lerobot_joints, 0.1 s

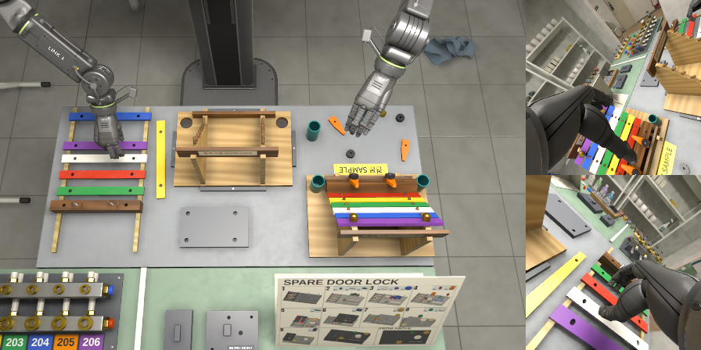R joints 85 55 -124 108 22 -43 93, 514 -248 101, 4 1 -100, 100 2 4, 34, tips 13 16 105, 20 63 105, 5 63 106, -8 33 56, -18 33 50. L joints 119 77 -120 99 106 -46 -20, 535 368 334, 10 0 -99, -82 57 -9, 81, tips 13 10 103, 18 -89 104, 3 -90 105, -11 -90 102, -24 -88 86. Torso joints 822. Base. Camera 1009 140 1246, -34 1 -94, 0 100 0
{"right_j1.pos": 84.7, "right_j2.pos": 55.5, "right_j3.pos": -123.9, "right_j4.pos": 107.8, "right_j5.pos": 21.8, "right_j6.pos": -43.5, "right_j7.pos": 92.6, "right_grip.pos": 43, "right_thumb_x.pos": 12.9, "right_thumb_y.pos": 15.7, "right_thumb_z.pos": 104.7, "right_index_x.pos": 19.9, "right_index_y.pos": 62.7, "right_index_z.pos": 105.4, "right_middle_x.pos": 5.0, "right_middle_y.pos": 63.0, "right_middle_z.pos": 105.6, "right_ring_x.pos": -8.3, "right_ring_y.pos": 33.5, "right_ring_z.pos": 55.6, "right_little_x.pos": -17.9, "right_little_y.pos": 33.0, "right_little_z.pos": 50.3, "left_j1.pos": 119.2, "left_j2.pos": 77.2, "left_j3.pos": -120.4, "left_j4.pos": 98.6, "left_j5.pos": 106.3, "left_j6.pos": -46.3, "left_j7.pos": -20.5, "left_grip.pos": 100, "left_thumb_x.pos": 12.6, "left_thumb_y.pos": 10.3, "left_thumb_z.pos": 103.3, "left_index_x.pos": 17.7, "left_index_y.pos": -89.0, "left_index_z.pos": 104.3, "left_middle_x.pos": 3.3, "left_middle_y.pos": -89.5, "left_middle_z.pos": 105.2, "left_ring_x.pos": -10.5, "left_ring_y.pos": -90.1, "left_ring_z.pos": 102.1, "left_little_x.pos": -23.7, "left_little_y.pos": -87.9, "left_little_z.pos": 85.7, "t1.pos": 821.6, "forward.pos": 0.0, "left.pos": 0.0, "turn_left.pos": 0.0}

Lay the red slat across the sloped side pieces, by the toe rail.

{"right_j1.pos": 83.1, "right_j2.pos": 54.7, "right_j3.pos": -124.2, "right_j4.pos": 94.3, "right_j5.pos": 26.4, "right_j6.pos": -32.5, "right_j7.pos": 86.5, "right_grip.pos": 43, "right_thumb_x.pos": 13.0, "right_thumb_y.pos": 15.7, "right_thumb_z.pos": 104.7, "right_index_x.pos": 19.6, "right_index_y.pos": 62.7, "right_index_z.pos": 105.5, "right_middle_x.pos": 4.3, "right_middle_y.pos": 62.9, "right_middle_z.pos": 105.6, "right_ring_x.pos": -8.3, "right_ring_y.pos": 33.5, "right_ring_z.pos": 55.6, "right_little_x.pos": -17.7, "right_little_y.pos": 33.1, "right_little_z.pos": 50.4, "left_j1.pos": 119.2, "left_j2.pos": 77.2, "left_j3.pos": -120.4, "left_j4.pos": 98.6, "left_j5.pos": 106.3, "left_j6.pos": -46.3, "left_j7.pos": -20.5, "left_grip.pos": 100, "left_thumb_x.pos": 12.6, "left_thumb_y.pos": 10.3, "left_thumb_z.pos": 103.3, "left_index_x.pos": 17.7, "left_index_y.pos": -89.0, "left_index_z.pos": 104.3, "left_middle_x.pos": 3.3, "left_middle_y.pos": -89.5, "left_middle_z.pos": 105.2, "left_ring_x.pos": -10.5, "left_ring_y.pos": -90.1, "left_ring_z.pos": 102.1, "left_little_x.pos": -23.7, "left_little_y.pos": -87.9, "left_little_z.pos": 85.7, "t1.pos": 821.4, "forward.pos": 0.0, "left.pos": 0.0, "turn_left.pos": 0.0}
